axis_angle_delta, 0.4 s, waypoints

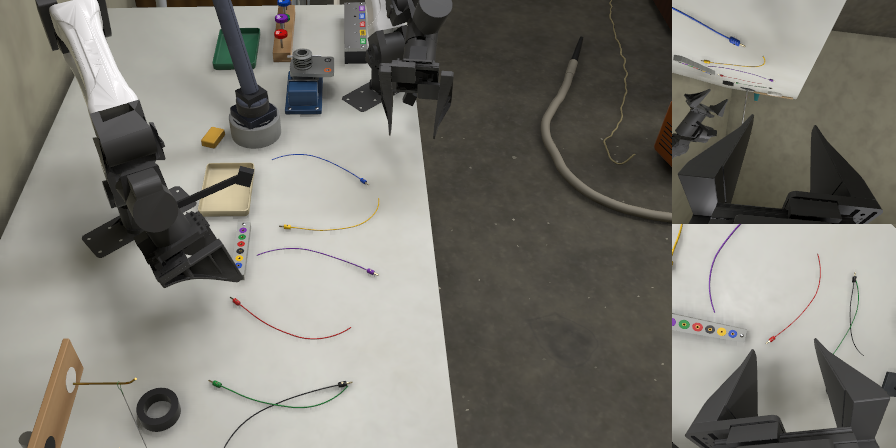R 322 -279 890, 41 16 -90, 90 -24 37, 75. L 294 138 905, 58 -70 -41, 77 63 2, 75. Camera 974 -610 1701, -54 45 -72, 66 76 -2

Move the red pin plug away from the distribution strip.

right position: -0.1 0.0 -0.6; rotation: -0.45 -0.04 0.89 33.1
left position: 0.0 0.0 0.0
